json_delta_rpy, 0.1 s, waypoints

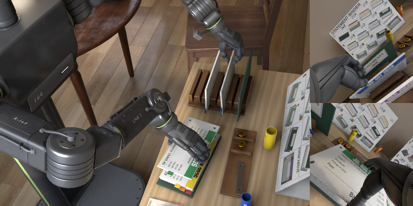R 493 71 63, -1 1 -100, 100 4 -1, 81, tips 13 -20 98, 17 96 100, 4 95 102, -11 94 100, -24 88 86. L 503 398 146, 0 0 -100, -99 -14 0, 13, tips 12 -27 104, 19 -53 105, 5 -52 105, -8 -34 55, -18 -33 50. Base. Camera 778 -466 915, -39 57 -72, 88 46 -12

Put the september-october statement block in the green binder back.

{"right": {"position": {"x": 0.3, "y": -0.3, "z": -17.0}, "rotation": {"roll": 3.5, "pitch": -0.6, "yaw": 0.4}, "thumb": {"thumb_x": -1.2, "thumb_y": 3.0, "thumb_z": 1.0}, "index": {"index_x": -0.2, "index_y": -6.8, "index_z": 2.3}, "middle": {"middle_x": -0.7, "middle_y": -1.1, "middle_z": 0.1}, "ring": {"ring_x": 1.0, "ring_y": -4.0, "ring_z": 1.0}, "little": {"little_x": 0.0, "little_y": 0.6, "little_z": -0.5}}, "left": {"position": {"x": -6.1, "y": -0.3, "z": -29.8}, "rotation": {"roll": 0.0, "pitch": 0.3, "yaw": 0.1}, "grip": 0.17, "thumb": {"thumb_x": 0.0, "thumb_y": 0.1, "thumb_z": 0.0}, "index": {"index_x": 0.2, "index_y": -0.4, "index_z": -0.2}, "middle": {"middle_x": -0.3, "middle_y": -0.9, "middle_z": 0.0}, "ring": {"ring_x": 0.0, "ring_y": 0.1, "ring_z": -0.7}, "little": {"little_x": 0.1, "little_y": 0.0, "little_z": 0.0}}, "base": {"forward": 0.5, "left": -0.3, "turn_left": 0.0}}
